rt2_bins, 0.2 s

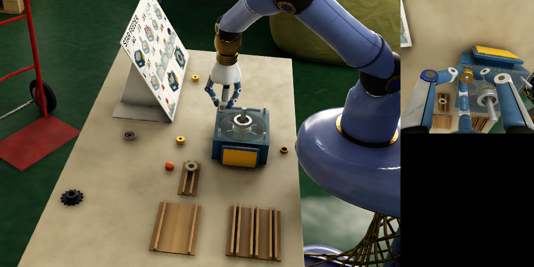R 466 -63 94, 0 0 -100, -99 15 0, 20, tips 0 -17 145, 8 14 144, -20 2 145. Base. Camera 167 1191 980, 22 -76 -61, -95 -31 4

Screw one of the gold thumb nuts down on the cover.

0 128 128 128 129 128 88 220 128 128 128 130 126 129 129 130 128 128 128 128
